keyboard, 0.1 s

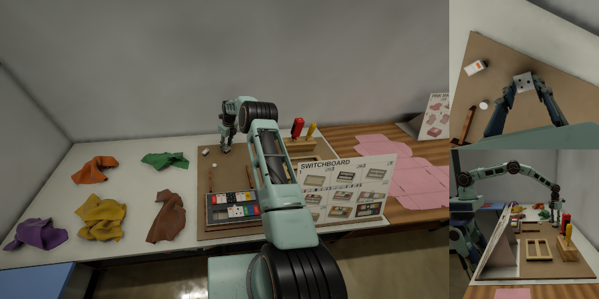R 9 722 715, -6 100 6, 71 0 70, 43. Base. Camera 780, 0 73 69, 100 0 0

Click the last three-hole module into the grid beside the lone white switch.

> r2 s1 x8
